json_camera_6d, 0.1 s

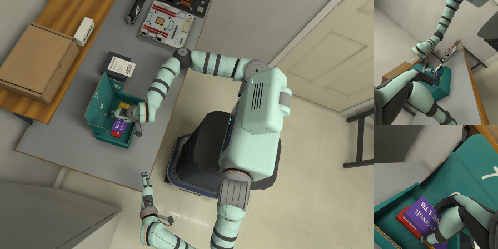R -285 -20 1052, -21 26 94, -93 -35 -12, 51, tips 12 6 105, 18 69 105, 4 70 106. L -164 247 964, -31 -15 94, 7 98 18, 81, tips 13 11 103, 18 -89 104, 4 -89 106. Base. Camera 1961, 19 -29 -94
{"right": {"position": [-0.285, -0.020, 1.052], "rotation": [-0.295, 0.900, -0.321, -0.931, -0.346, -0.115], "gripper": 0.051, "thumb": [0.012, 0.006, 0.105], "index": [0.018, 0.069, 0.105], "middle": [0.004, 0.070, 0.106]}, "left": {"position": [-0.164, 0.247, 0.964], "rotation": [0.949, -0.122, 0.289, 0.069, 0.980, 0.184], "gripper": 0.081, "thumb": [0.013, 0.011, 0.103], "index": [0.018, -0.089, 0.104], "middle": [0.004, -0.089, 0.106]}, "base": [0.000, 0.000, 0.000]}

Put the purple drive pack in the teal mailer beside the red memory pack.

{"right": {"position": [-0.307, -0.010, 1.045], "rotation": [-0.268, 0.906, -0.327, -0.946, -0.312, -0.089], "gripper": 0.036, "thumb": [0.013, 0.020, 0.104], "index": [0.017, 0.061, 0.104], "middle": [0.004, 0.065, 0.104]}, "left": {"position": [-0.164, 0.248, 0.964], "rotation": [0.950, -0.121, 0.289, 0.069, 0.980, 0.185], "gripper": 0.081, "thumb": [0.012, 0.010, 0.103], "index": [0.018, -0.089, 0.105], "middle": [0.004, -0.089, 0.106]}, "base": [0.000, 0.000, 0.000]}
